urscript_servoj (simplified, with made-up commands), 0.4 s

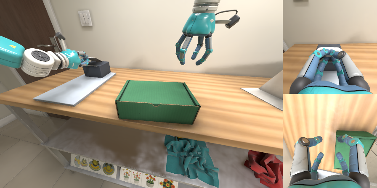R joints 95 32 -82 75 93 -80 -79, 548 -75 161, 15 2 -99, -77 63 -10, 55, tips 0 -34 123, 35 0 123, 0 34 123, -35 0 123. L joints 64 75 -96 100 -38 -49 -89, 618 417 134, 100 0 -9, 6 -72 69, 0, tips 0 5 124, 6 0 123, 0 -7 122, -7 0 122. Torso joints 476. Base. Head 12 32. Camera 164 19 232, 83 18 -53, 21 -98 0
right: servoj([1.6548, 0.5578, -1.4279, 1.3048, 1.6186, -1.3938, -1.3780])
right: rq_move(143)
right: set_thumb([0.000, -0.034, 0.123])
right: set_index([0.035, 0.000, 0.123])
right: set_middle([0.000, 0.034, 0.123])
right: set_ring([-0.035, 0.000, 0.123])
left: servoj([1.1168, 1.3043, -1.6804, 1.7383, -0.6551, -0.8477, -1.5500])
left: rq_move(255)
left: set_thumb([0.000, 0.005, 0.124])
left: set_index([0.006, 0.000, 0.123])
left: set_middle([0.000, -0.007, 0.122])
left: set_ring([-0.007, 0.000, 0.122])
set_torso([0.476])
set_base([0.000, 0.000, 0.0000])
set_head([0.2081, 0.5536])

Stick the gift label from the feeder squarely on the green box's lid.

right: servoj([1.6512, 0.5562, -1.4296, 1.3032, 1.6164, -1.3905, -1.3787])
right: rq_move(144)
left: servoj([1.2025, 1.3224, -1.7066, 2.0249, -0.4746, -1.0639, -1.7571])
left: set_thumb([0.000, -0.012, 0.114])
left: set_index([-0.013, 0.000, 0.110])
left: set_middle([0.000, 0.010, 0.111])
left: set_ring([0.009, 0.001, 0.112])
set_torso([0.478])
set_base([0.000, 0.000, 0.0004])
